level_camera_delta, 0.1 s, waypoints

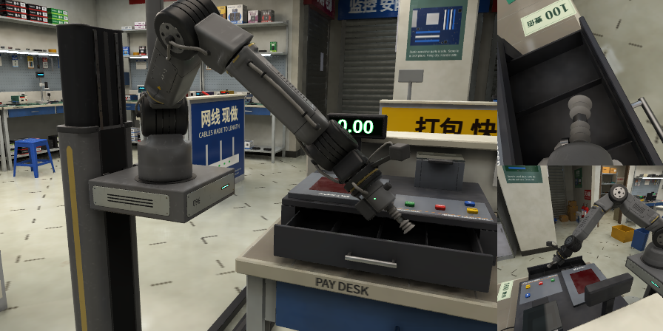R 275 247 661, 62 66 -42, -57 0 -82, 40. Camera 327, 0 20 98, 100 0 0

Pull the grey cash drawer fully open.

R492520484500500500500
